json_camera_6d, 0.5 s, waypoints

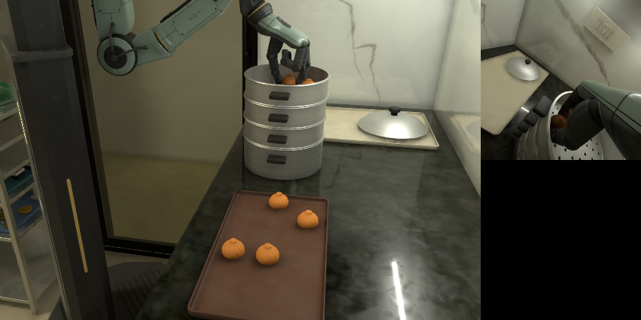R 125 -207 1131, 2 90 43, 97 8 -22, 17, tips 20 31 148, 20 80 150, 8 53 78, -13 50 69. Base. Camera 1336, 0 -90 -44
{"arm": {"position": [0.125, -0.207, 1.131], "rotation": [0.235, -0.422, 0.876, 0.972, 0.079, -0.222], "gripper": 0.017, "thumb": [0.020, 0.031, 0.148], "index": [0.020, 0.080, 0.150], "middle": [0.008, 0.053, 0.078], "ring": [-0.013, 0.050, 0.069]}, "base": [0.000, 0.000, 0.000]}

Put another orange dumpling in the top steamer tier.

{"arm": {"position": [0.124, -0.207, 1.131], "rotation": [0.235, -0.422, 0.875, 0.972, 0.079, -0.223], "gripper": 0.018, "thumb": [0.020, 0.030, 0.148], "index": [0.020, 0.081, 0.150], "middle": [0.008, 0.053, 0.078], "ring": [-0.013, 0.050, 0.070]}, "base": [0.000, 0.000, -0.001]}
